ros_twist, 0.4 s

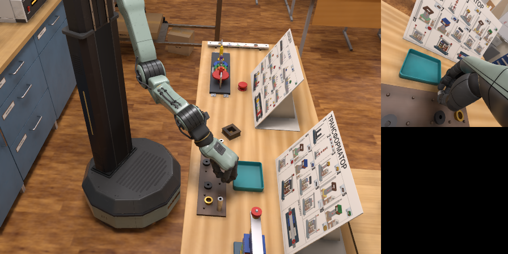R 686 -321 63, 0 -1 -100, 100 2 0, 5, tips 20 43 148, 31 69 149, 8 66 150, -13 48 74. Base. Camera 983 -1142 1053, -35 66 -66, 88 48 2

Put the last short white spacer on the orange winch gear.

twist: {linear: {x: -0.092, y: 0.196, z: 0.077}, angular: {x: 0.00, y: -0.01, z: 0.29}}
gripper: {position: 0.000}
thumb: {thumb_x: 0.001, thumb_y: 0.009, thumb_z: -0.003}
index: {index_x: 0.000, index_y: -0.009, index_z: -0.002}
middle: {middle_x: 0.000, middle_y: -0.002, middle_z: -0.001}
ring: {ring_x: 0.000, ring_y: 0.004, ring_z: -0.010}
cmd_vel: {linear: {x: 0.000, y: 0.000}, angular: {z: 0.000}}
